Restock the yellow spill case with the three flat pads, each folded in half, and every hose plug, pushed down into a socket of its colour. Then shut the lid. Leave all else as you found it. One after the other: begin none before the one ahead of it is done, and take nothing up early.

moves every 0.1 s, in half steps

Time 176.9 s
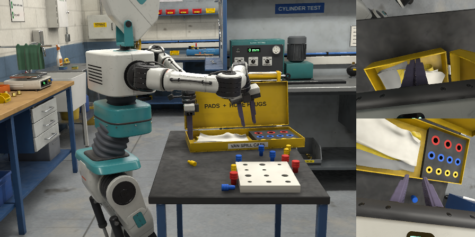C513 R577616714519593532597477507038e546559621 L512641744502600500498500600003e471545801

R498496478508532505500 L464502501
R498496478508534503500 L462502503
R496494476506534502500 L456502502
R494494477506532504500 L452502502
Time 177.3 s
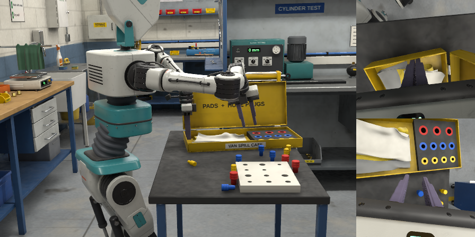C513 R577616709525592531596481481038e544559616 L510641744504600500498500600003e469544802

R496494478506532504500 L448502502
R496494478506534502500 L446502499
R496492478508534503500 L450502500
R494492475508532505500 L450502500
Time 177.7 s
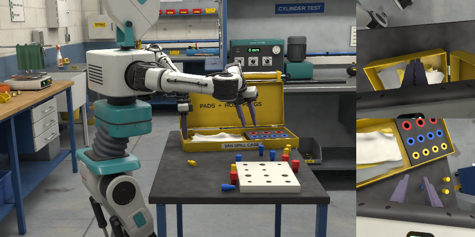C513 R577615704529591529588486456038e542559612 L506641745504600500498500600003e467544804

R496494476506532504500 L450502498
R494494477506534504500 L452502498
R496494476506534502500 L452502498
R494494475508532503500 L456502498
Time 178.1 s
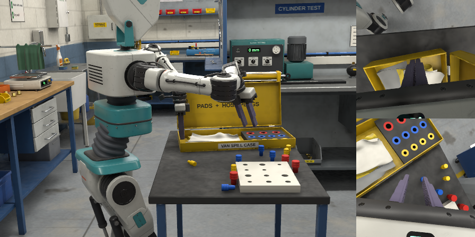C513 R577614699534591526575491434038e540559608 L502641746504600500498500600003e466543806

R494494477508532505500 L458502498
R496494476506534504500 L468502497
R496494476506534502500 L478502494
R494494475506532502500e495490492 L488502495
